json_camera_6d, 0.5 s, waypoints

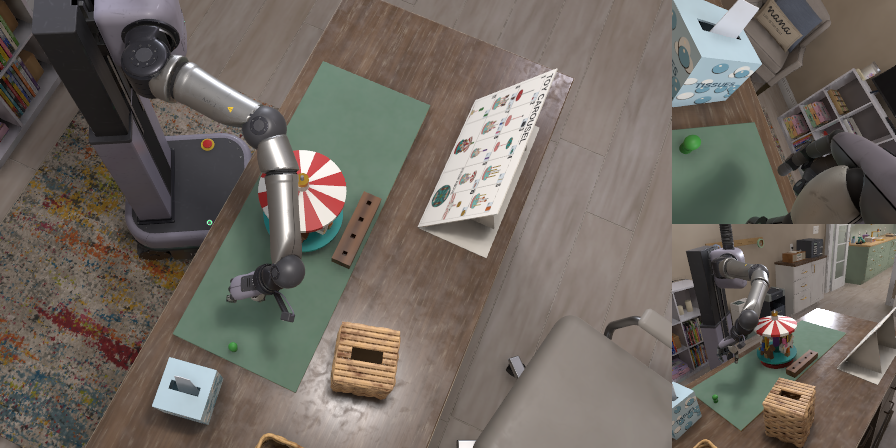R -201 170 1549, -4 34 94, -100 2 -5, 29, tips 12 11 104, 13 68 105, 5 37 63, -8 34 56. Base. Camera 1671, 4 -35 -93
{"arm": {"position": [-0.201, 0.170, 1.549], "rotation": [0.040, 0.939, -0.341, -0.998, 0.024, -0.052], "gripper": 0.029, "thumb": [0.012, 0.011, 0.104], "index": [0.013, 0.068, 0.105], "middle": [0.005, 0.037, 0.063], "ring": [-0.008, 0.034, 0.056]}, "base": [0.000, 0.000, 0.000]}

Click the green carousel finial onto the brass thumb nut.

{"arm": {"position": [-0.243, 0.278, 1.599], "rotation": [0.580, 0.769, -0.269, -0.814, 0.534, -0.230], "gripper": 0.029, "thumb": [0.012, 0.010, 0.104], "index": [0.013, 0.068, 0.105], "middle": [0.006, 0.037, 0.062], "ring": [-0.008, 0.034, 0.056]}, "base": [0.000, 0.000, 0.000]}
